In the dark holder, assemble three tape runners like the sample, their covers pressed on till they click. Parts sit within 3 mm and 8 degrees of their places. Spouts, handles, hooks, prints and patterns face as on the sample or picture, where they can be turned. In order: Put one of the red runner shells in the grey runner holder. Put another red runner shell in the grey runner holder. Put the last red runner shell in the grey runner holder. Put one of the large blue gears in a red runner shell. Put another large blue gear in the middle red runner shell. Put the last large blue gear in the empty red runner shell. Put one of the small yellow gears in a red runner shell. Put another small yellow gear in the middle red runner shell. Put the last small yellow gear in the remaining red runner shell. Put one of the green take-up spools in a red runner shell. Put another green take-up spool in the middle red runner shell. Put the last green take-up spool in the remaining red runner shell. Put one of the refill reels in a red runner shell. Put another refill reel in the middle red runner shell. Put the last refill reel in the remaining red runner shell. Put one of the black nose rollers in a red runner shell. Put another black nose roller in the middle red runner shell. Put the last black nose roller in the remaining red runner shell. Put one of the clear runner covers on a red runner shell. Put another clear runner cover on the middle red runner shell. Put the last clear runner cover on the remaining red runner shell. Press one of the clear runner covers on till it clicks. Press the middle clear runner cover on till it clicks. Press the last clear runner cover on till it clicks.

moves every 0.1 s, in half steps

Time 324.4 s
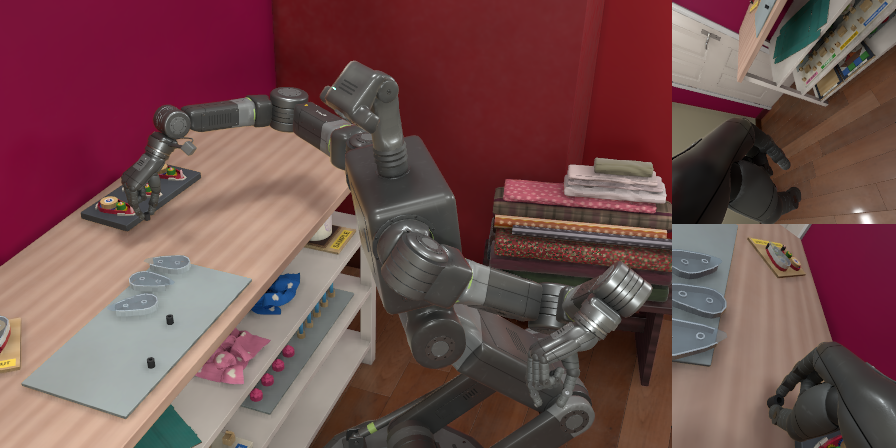C531 R383762710500600500424500435002t515535624i516559625m506544566r490541559l479540554e467722765 L589757537496591459600500491012t515473624i516435626m507456574r490460566l479461559e605761607

R436502596501496501500
R440504591
R446506578
R458508565500498500500
R474506538
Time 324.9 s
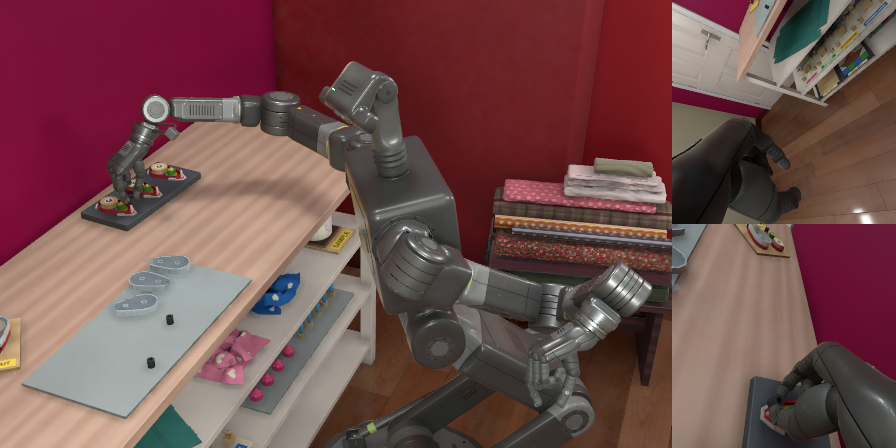C531 R371764731500600499426500433002t515535624i516559625m506544566r490541559l479540554e462724761 L589757537496591459600500491012t515473624i516435626m507456574r490460566l479461559e605761607

R485504519
R493502505
R497500500503500500500
hold
hold
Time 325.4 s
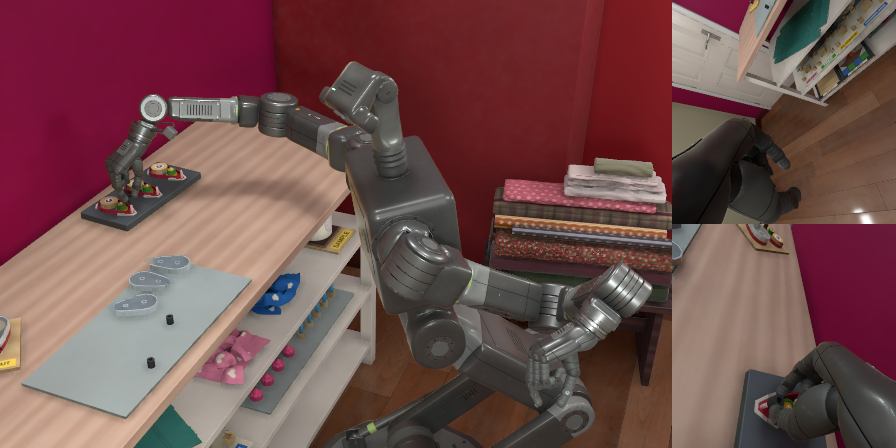C531 R370765733500600500426500433002t515535624i516559625m506544566r490541559l479540554e461724760 L589757537496591459600500491012t515473624i516435626m507456574r490460566l479461559e605761606

hold
hold
hold
R497498497
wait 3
R499502499
R497506497
R497510497
